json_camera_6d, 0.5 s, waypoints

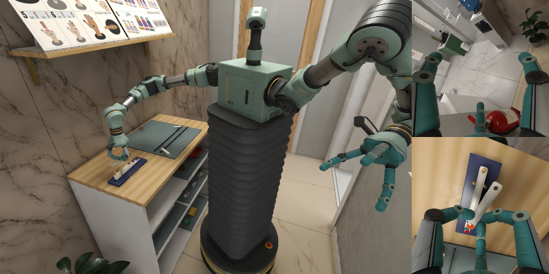R -433 116 1089, 0 90 43, -81 -25 53, 14, tips 0 -20 133, 9 8 131, -10 8 131. L 354 97 498, -78 60 -19, -37 -19 91, 142, tips 0 82 147, 71 -41 147, -71 -41 147. Base. Camera 732, -1 -86 -51
{"right": {"position": [-0.433, 0.116, 1.089], "rotation": [-0.590, 0.347, -0.729, -0.807, -0.250, 0.534], "gripper": 0.014, "thumb": [0.000, -0.020, 0.133], "index": [0.009, 0.008, 0.131], "middle": [-0.010, 0.008, 0.131]}, "left": {"position": [0.354, 0.097, 0.498], "rotation": [-0.511, -0.779, -0.365, -0.365, -0.187, 0.912], "gripper": 0.142, "thumb": [0.000, 0.082, 0.147], "index": [0.071, -0.041, 0.147], "middle": [-0.071, -0.041, 0.147]}, "base": [0.000, 0.000, 0.000]}

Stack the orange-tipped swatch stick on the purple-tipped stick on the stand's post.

{"right": {"position": [-0.431, 0.134, 1.072], "rotation": [-0.384, 0.450, -0.806, -0.919, -0.105, 0.379], "gripper": 0.001, "thumb": [0.000, -0.016, 0.131], "index": [0.008, 0.005, 0.129], "middle": [-0.010, 0.006, 0.130]}, "left": {"position": [0.355, 0.097, 0.498], "rotation": [-0.510, -0.779, -0.365, -0.365, -0.188, 0.912], "gripper": 0.142, "thumb": [0.000, 0.082, 0.147], "index": [0.071, -0.041, 0.147], "middle": [-0.071, -0.041, 0.147]}, "base": [0.000, 0.000, 0.000]}
